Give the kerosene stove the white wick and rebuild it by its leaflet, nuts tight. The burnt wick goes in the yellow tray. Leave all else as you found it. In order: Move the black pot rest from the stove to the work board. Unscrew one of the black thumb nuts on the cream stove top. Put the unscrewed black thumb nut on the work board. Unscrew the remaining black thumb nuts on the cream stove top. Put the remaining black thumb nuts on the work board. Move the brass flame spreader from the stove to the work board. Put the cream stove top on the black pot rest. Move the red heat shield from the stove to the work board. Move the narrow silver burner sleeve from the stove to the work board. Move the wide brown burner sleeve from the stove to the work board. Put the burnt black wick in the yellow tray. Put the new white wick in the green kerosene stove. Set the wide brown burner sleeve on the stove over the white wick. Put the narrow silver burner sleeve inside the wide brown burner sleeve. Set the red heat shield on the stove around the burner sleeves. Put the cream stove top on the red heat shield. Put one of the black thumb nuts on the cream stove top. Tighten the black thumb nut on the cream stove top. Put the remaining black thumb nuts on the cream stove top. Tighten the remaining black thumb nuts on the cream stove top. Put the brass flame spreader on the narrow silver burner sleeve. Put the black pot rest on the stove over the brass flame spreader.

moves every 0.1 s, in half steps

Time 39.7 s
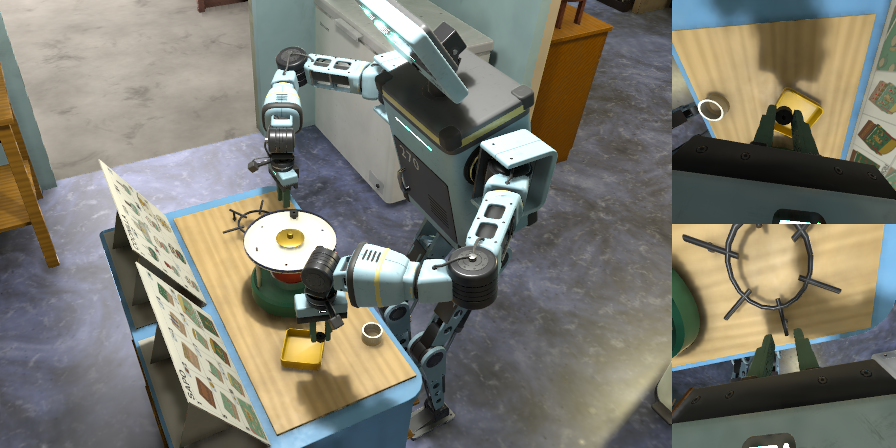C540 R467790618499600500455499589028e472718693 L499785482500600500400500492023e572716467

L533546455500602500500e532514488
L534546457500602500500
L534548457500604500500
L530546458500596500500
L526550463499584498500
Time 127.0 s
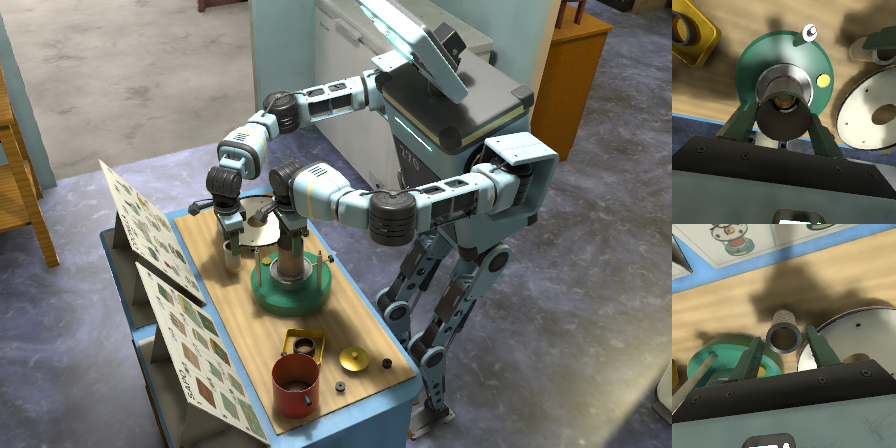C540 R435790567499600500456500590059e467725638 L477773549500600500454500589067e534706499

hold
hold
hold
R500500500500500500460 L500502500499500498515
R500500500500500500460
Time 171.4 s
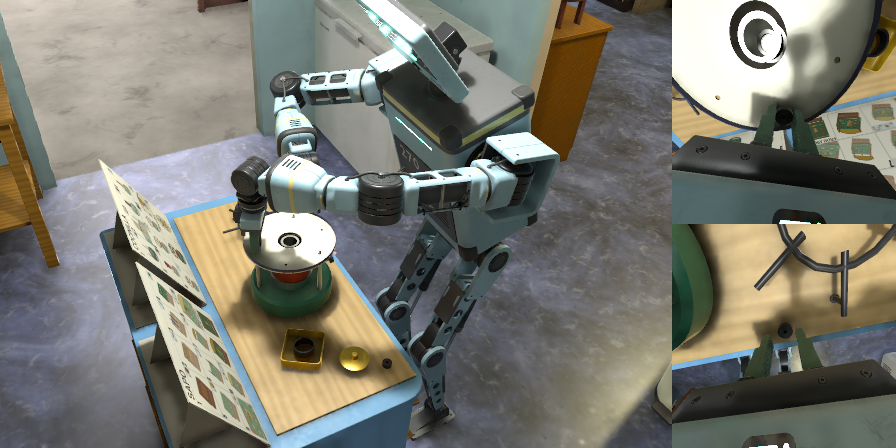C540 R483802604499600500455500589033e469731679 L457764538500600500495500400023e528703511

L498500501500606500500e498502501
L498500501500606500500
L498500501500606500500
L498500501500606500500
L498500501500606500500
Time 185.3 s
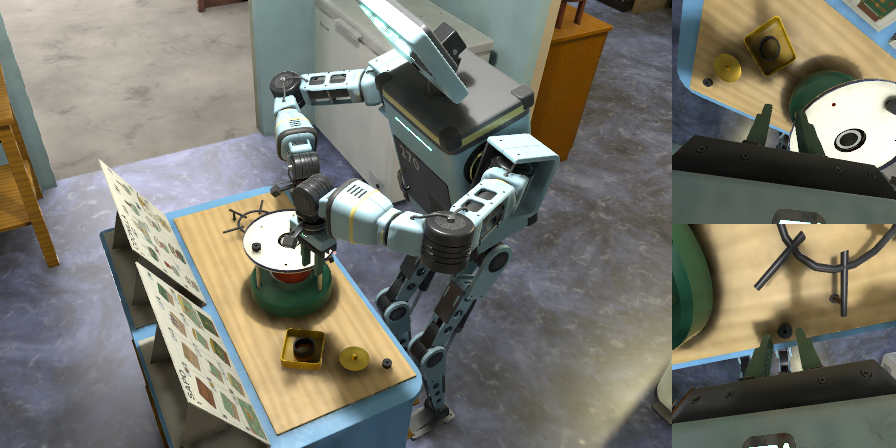C540 R483802604499600499455500589033e469731679 L495760514500600500433500574033e561701474

L577548448499512498500e577518457
L573560452500512500500e572528464
L571568454502512499500e573532468
L570568452500512500500
L571566454500514500500
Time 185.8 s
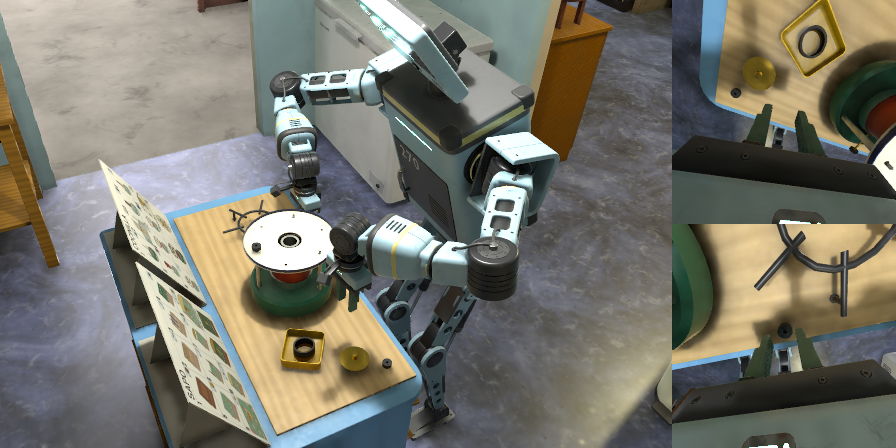C540 R483802604499600499455500589033e469731679 L515776500500600500442500582033e582708464

L571568454499514498500
L571566454499512498500
L568566456500512500500
L561566460500510500500
L550562466500508500500
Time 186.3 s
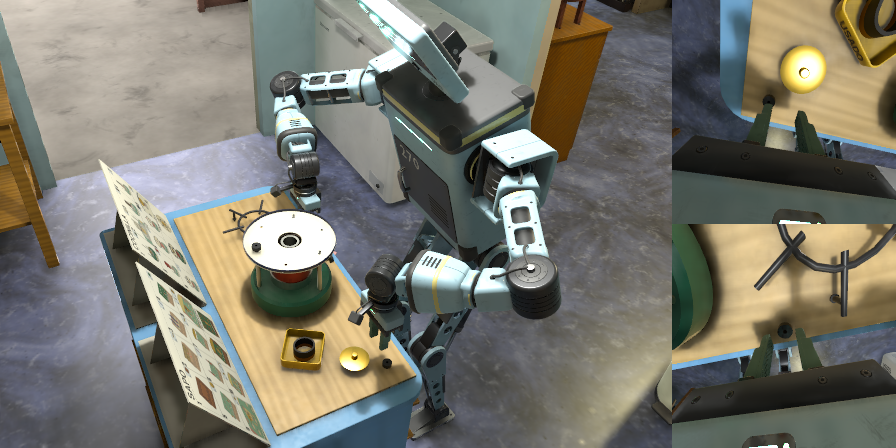C540 R483802604499600499455500589033e469731679 L533793489500600500452500587033e602716461

L533548479500506500500
L518532490
L506516495
hold
hold
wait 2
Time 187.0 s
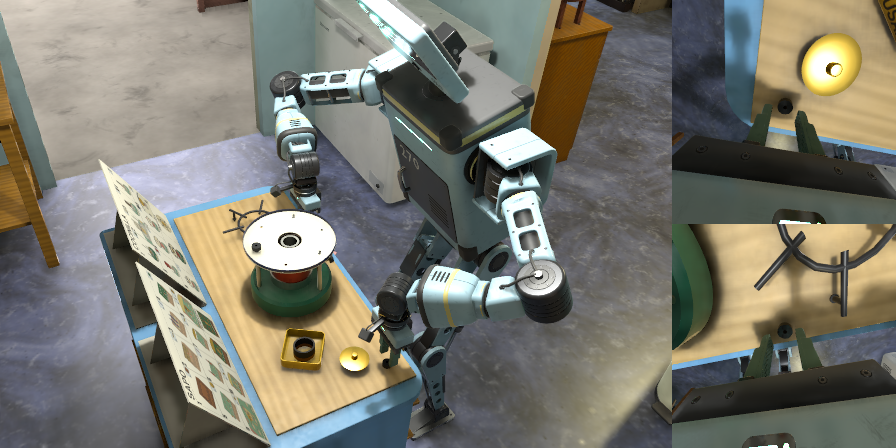C540 R483802604499600500455500589033e469731679 L539802485500600500455500589033e606718461

L498498501
hold
hold
hold
R501506502 L497508500
R500516503 L497516500e487498501
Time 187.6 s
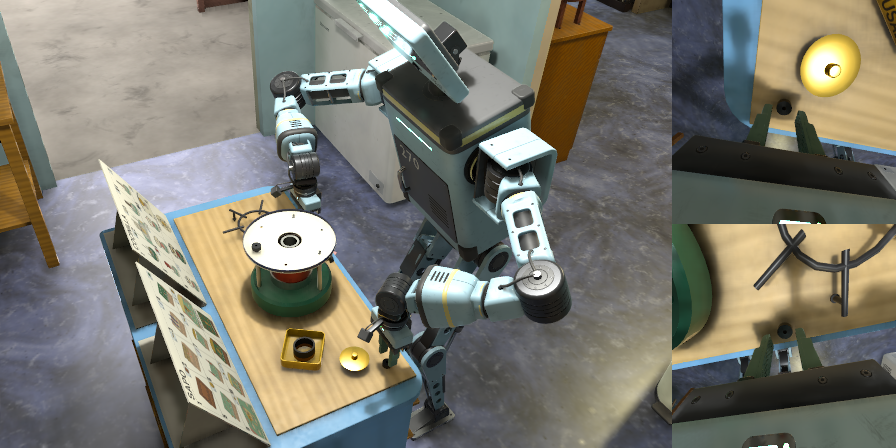C540 R483803604499600499455500589033e469731679 L539803485500600500455500589033e605719461

R500526503502500499500 L500526500502500499500
R500530503 L500530500
R501526502 L501526502
R500514500 L500514500
hold
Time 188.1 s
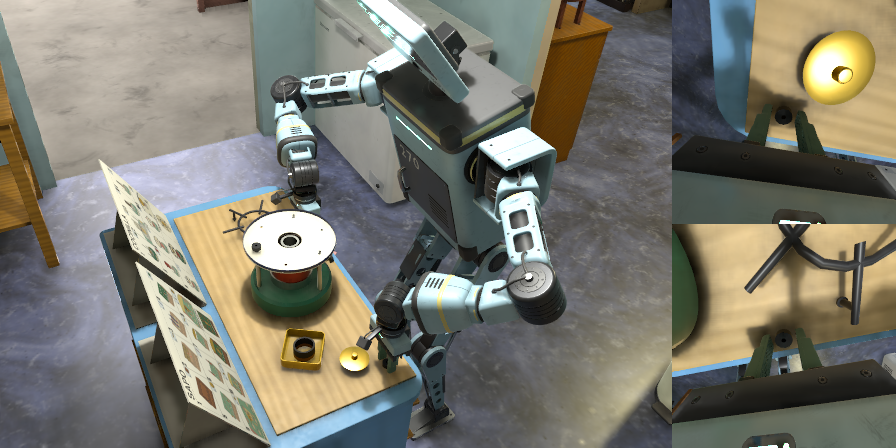C540 R483809605499600500455499589033e470734678 L539809485500600501455500589033e603720461

R500502500
hold
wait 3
R500500500500500500467 L500500500500500500467
hold
hold
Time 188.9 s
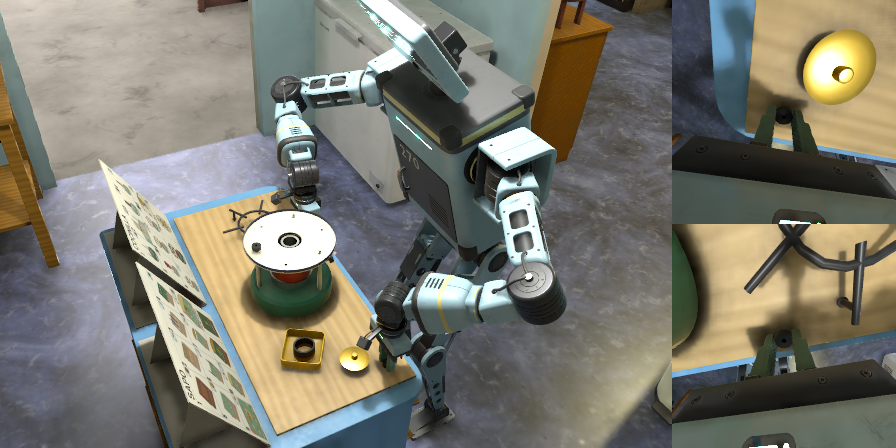C540 R483809605499600500455499589023e470734678 L539809485500600501455500589022e603720461

hold
R500496500 L500496500
R500490500 L500490500
R500480500e496484501 L498478501500498500500
R500466500500496500500 L497464503500494500500
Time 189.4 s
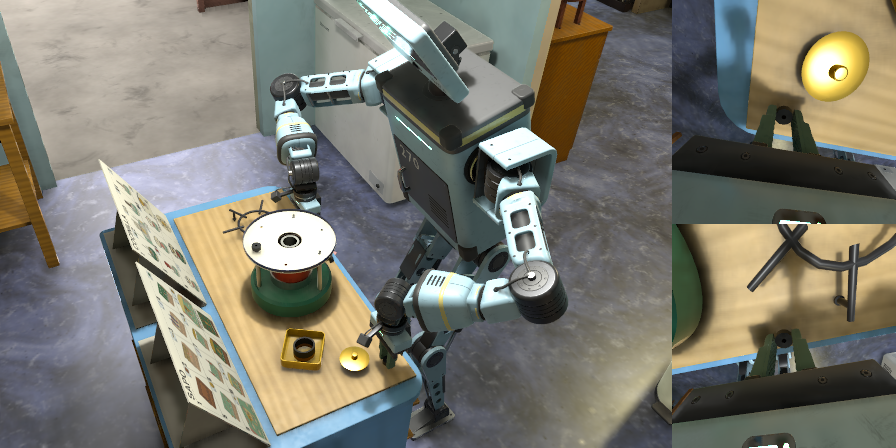C540 R483806605499600500454500589023e470733678 L539806486500600501454500589022e603719461

R499454498500482500500 L492454507499478498500
R499448496500460500500 L486450518500454500500
R498448494500436500500 L478450527500430500500
R499450493500418500500 L471454534500412500500e469486501
R498452491500410500500 L469458538500404500500e462486502
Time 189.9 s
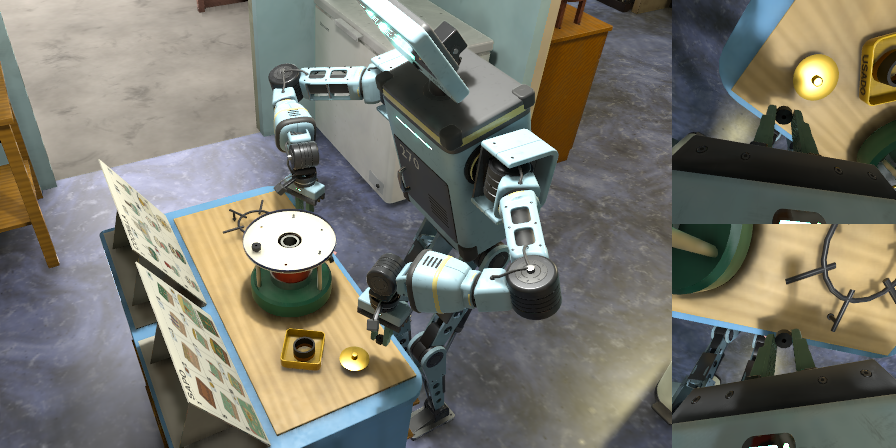C540 R483793604499600500420499560023e468725679 L534794491500600500417500555022e600716461

R496452490500406500500 L469460538500402500500e462490502
R498452489500406500500e492464488 L469460538500400500500e460490503
R499452487500406500500e494464487 L469458538500400500500e460488506
R497452487500406500500e497468487 L469458538500400500500e458488507
R495456486500404500500e495472486 L468460539500400500500e457486509
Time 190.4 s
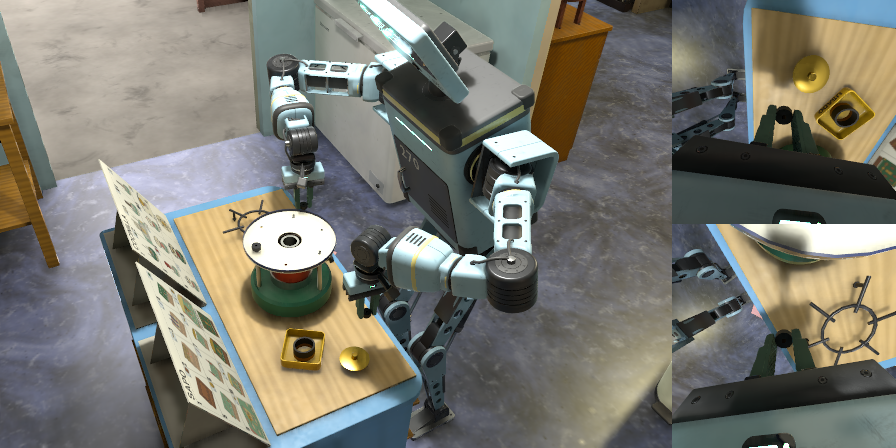C540 R482779600499600500406499467023e466716676 L525781502501600500410501457022e589713462

R497456481500402500500e495472483 L469458540500398500500e455484510
R496454480500402500500 L469458540500396500500e455484513
R494454478500402500500 L468458539498396501500e454482514
R496454477498402501500 L468458539500396500500e454480517
R497456479500402500500 L468458539500396500500e456478517
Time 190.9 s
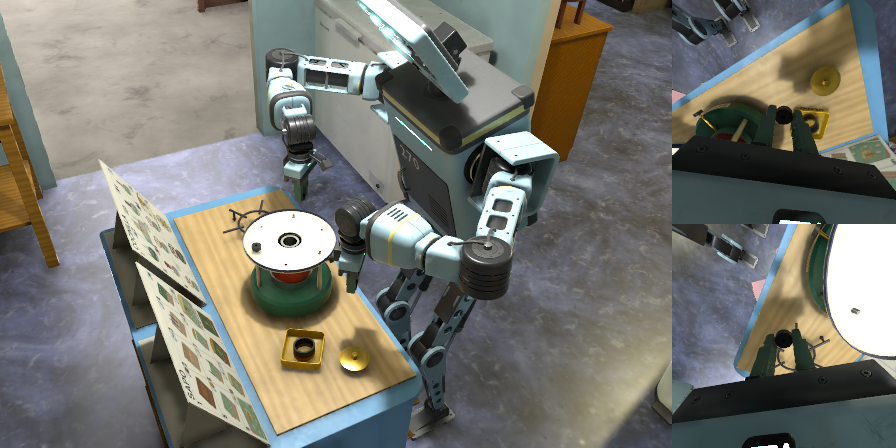C540 R481766594499600500471500404023e465708671 L516769513501600500486500401022e577708466

R495456476500400500500 L466456540500396500500e456472520
R495462473500400500500 L469460540500396500500
R492466467498400501500 L466460543500394500500
R493478458498398501500 L464464544500392500500
R492486451500396500500 L461470547500392500500e450472534
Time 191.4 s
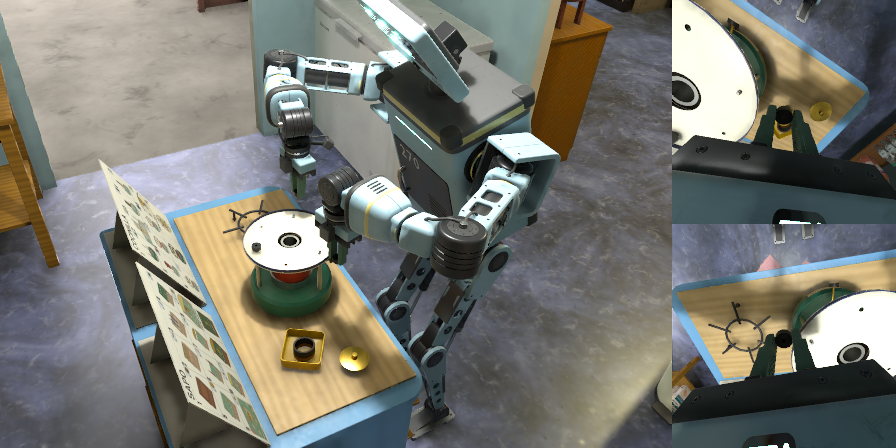C540 R480757586499600500553500415023e465705662 L507759524501600500568500427022e564701472

R489492448500396500500 L458478550500390500500
R489496451498402501500e499500453 L460490548500396500500
R490504455498412501500e501500459 L464502547500406500500
R494510466500432500500e501506467 L474512537500428500500
R497514479500460500500e501508480 L482514521498456501500
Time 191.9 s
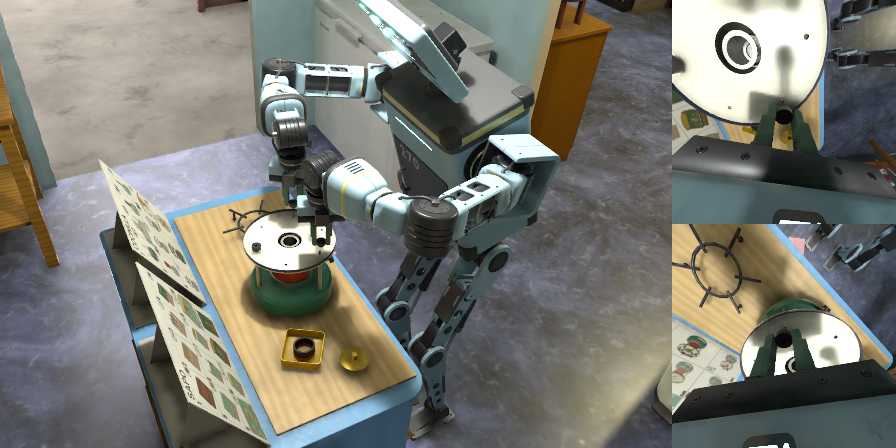C540 R477757574499600500599501484023e465706650 L497757536501600500600499508022e551697482

R501518492500480500500 L492516509500478500500
L497504503
hold
hold
L500500500500500500500
R499504498500494500500 L500504500500494500500
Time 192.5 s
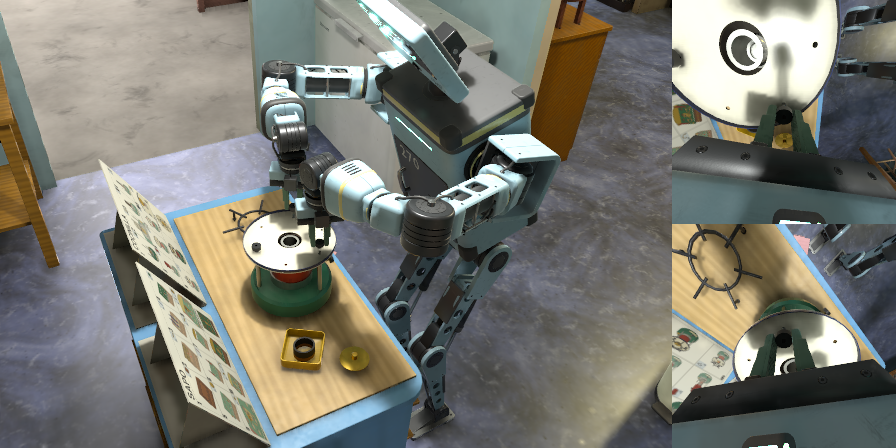C540 R477759573499600500600501493023e465707649 L496759537501600500598499517022e550698483

R499508498500486500500 L500510500500486500500
R500516500500484500500 L500516500500482500500
R500520500500486500500 L500520500500486500500
R500520500500492500500 L500520500500492500500
R500516500 L500516500
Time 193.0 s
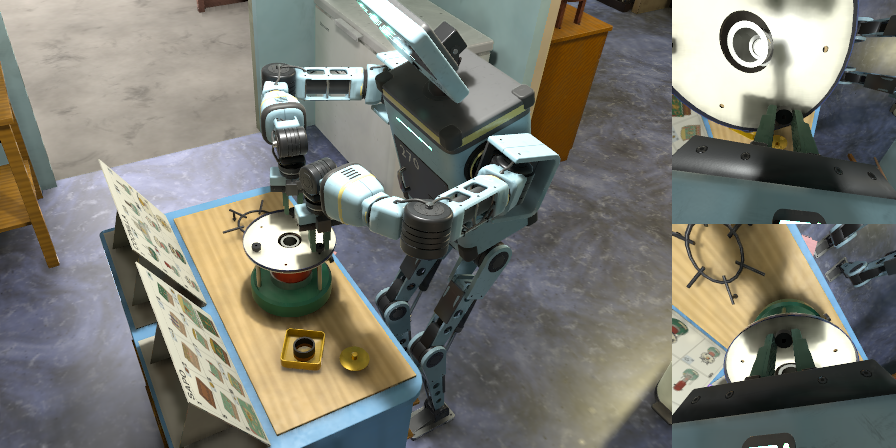C540 R477763572499600500600501504023e464709649 L496763537501600500596499529022e549700483

R500510500 L500510500
R498504501500500500500
hold
hold
R498504501500544500500 L500504500500546500500
R498504501500590500500e500496500 L500504500500590500500
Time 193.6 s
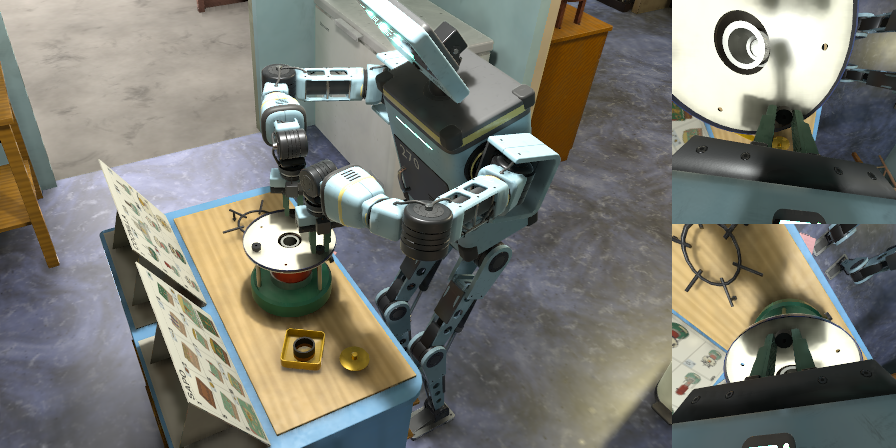C540 R477764572499600500600501492023e464710649 L496764537501600500599499516022e549700483

R498504501500606500500 L500504500500606500500
R498504501500608500500 L500504500500608500500e500502500
R498504501500610500500 L498504501500608500500
R498504501500610500500 L497504500500608500500
R498504501500608500500e500496500 L497504500501610502500
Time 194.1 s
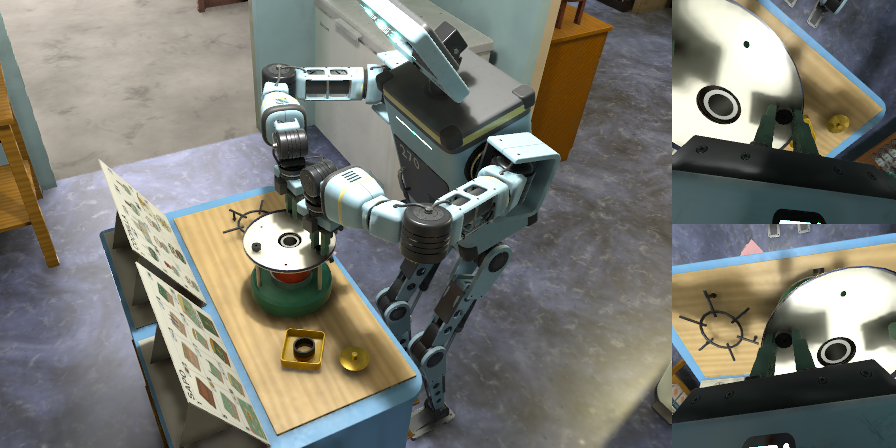C540 R477764572499600500546500411023e464710649 L497764537501600500567499426022e549702483

R498504501500608500500 L497504500500610500500
R498504501500610500500 L497504500500608500500
R498504501500610500500e500496500 L497504500502608499500
R498504501500608500500 L498504501500610500500
R500504500500608500500 L498504501501610502500
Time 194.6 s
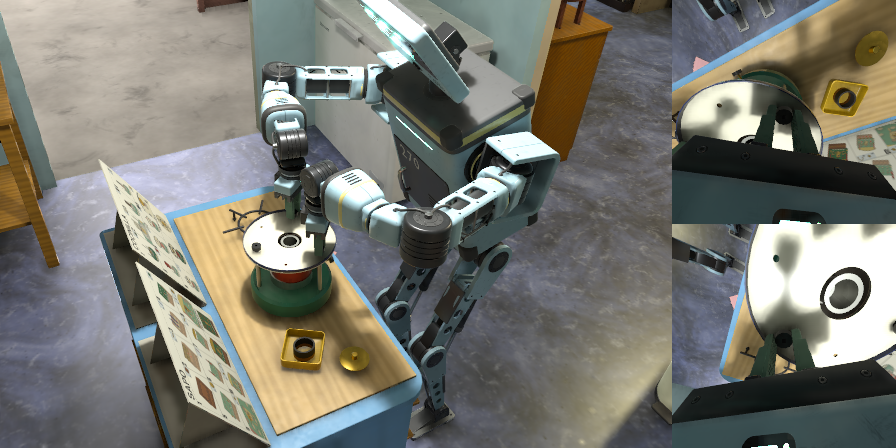C540 R477764572499600500449500414023e464708649 L497764537500600499472500404022e549704482

R500504500500610500500e500498500 L498504501502608499500
R500504500499610498500 L498504501502608499500
R498504501500608500500 L498504501500608500500e500502500
R498504501500608500500 L498504501502610499500
R498504501500608500500e500494500 L498504501502610499500
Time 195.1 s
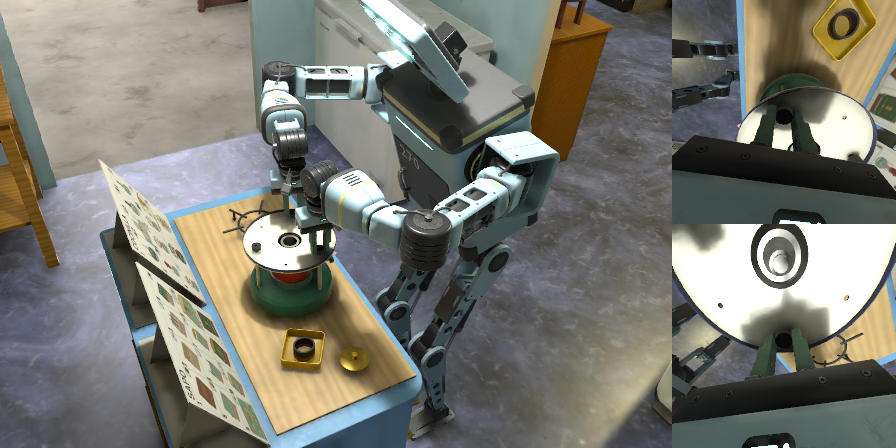C540 R477764572499600500401499488023e465708649 L496764537500600500407500463022e549706482

R500504500500610500500 L498504501502608499500
R500504500500610500500 L498504501502608499500
R498504501500608500500e500496500 L498504501502610499500
R498504501500608500500 L498504501500610500500
R498504501500610500500 L500504500500608500500e500500500
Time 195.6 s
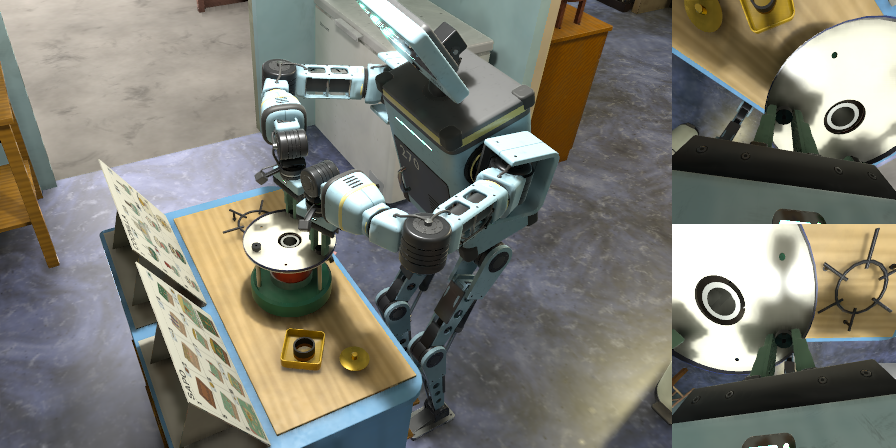C540 R477764572499600500445500584023e464707649 L496765537500600500427500568022e549708482

R498504501500610500500 L500504500500608500500
R497504500500608500500e502494499 L500504500500608500500
R497504500500608500500 L500504500500610500500
R498504501500610500500 L500504500500610500500
R498504501500610500500e500496500 L500504500500608500500
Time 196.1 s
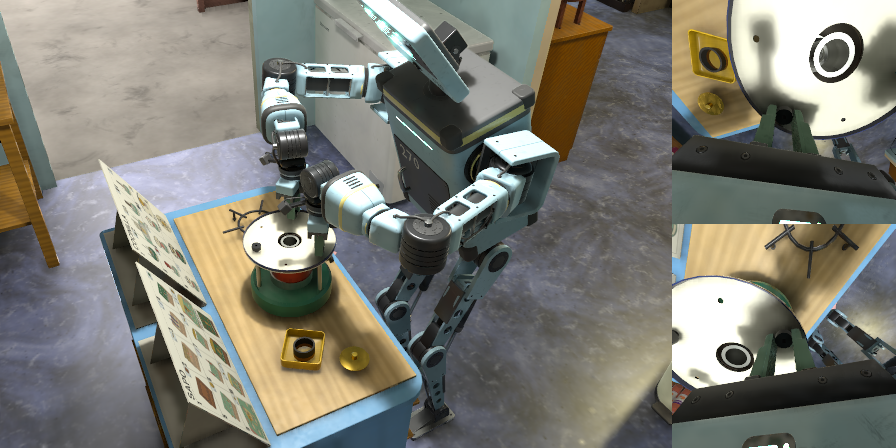C540 R477764572499600500533500594023e465706649 L496765537500600500509500600022e549708482

R498504501500602500510 L500504500500600500510
R498504501500564500508 L500504500500564500508
L499502498500524500500
hold
R500500500500494500500 L500500500500492500500
